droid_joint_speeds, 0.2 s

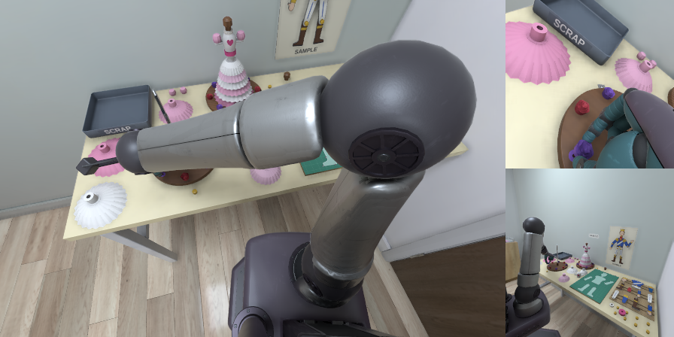R joints -39 15 32 107 -51 39 82, 301 430 51, -4 9 -99, 92 39 0, 9, tips 15 30 124, 15 61 125, 7 45 63, -10 43 56, -22 42 51. Torso joints 436. Base. Camera 9 157 546, 52 2 -86, 3 -100 0

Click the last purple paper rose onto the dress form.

[-0.06, 0.07, -0.06, 0.06, -0.15, -0.07, 0.16, 1.00, 0.000, 0.000, 0.000, 0.000, 0.000, 0.000, 0.000, 0.000, 0.000, 0.000, 0.000, 0.000, 0.000, 0.000, 0.000, 0.000, 0.000, 0.000, 0.00]
